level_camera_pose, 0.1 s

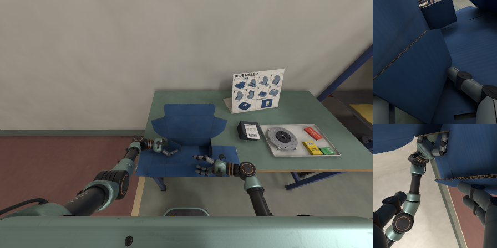R 56 638 241, -93 26 25, 19 94 -27, 80, tips 0 -51 146, 12 41 147, -12 50 147. L -66 722 389, 96 28 8, -4 37 -93, 38, tips 0 27 144, 12 -31 147, -12 -26 147. Base. Head 0 52. Camera 1545, 0 78 62, 100 0 0
R514659310407526525519594473080t500500500i500500500m500500500 L484681347596528508496537407038t500500500i500500500m500500500 B500500500 E500500

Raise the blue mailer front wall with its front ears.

R514660311407526525519595474081i500504500 L483683347595530508496539408044t500509502i500506500 E499500
